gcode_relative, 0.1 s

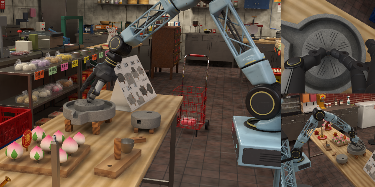R 824 -139 145, 48 13 -87, 38 -92 7, 8, tips 0 -17 176, 30 96 176, 0 15 178, -30 107 171. Camera 313 1403 539, 17 -96 -22, -98 -18 3

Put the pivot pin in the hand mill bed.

G91 G1 X0.0 Y0.0 Z0.0 A0.0 B0.0 C0.0 S0.0
M100 (thumb) 0.0 -3.2 1.1
M100 (index) 0.0 -1.1 0.1
M100 (middle) 0.0 5.4 1.7
